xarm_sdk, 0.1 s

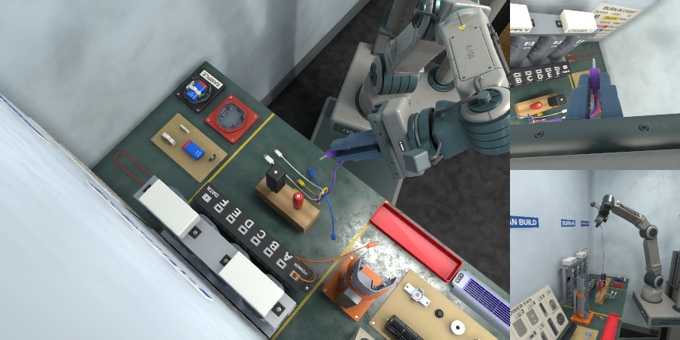R 506 -59 671, 22 -77 -60, -44 -63 64, 10. Camera 804 -52 1351, -30 -17 -94, -37 93 -5
arm.set_servo_cartesian([505.9, -59.3, 670.6, 133.0, -28.8, -8.0])
arm.set_gripper_position(77)

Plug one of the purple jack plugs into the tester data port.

arm.set_servo_cartesian([504.8, -60.7, 671.4, 132.9, -28.8, -8.0])
arm.set_gripper_position(1)
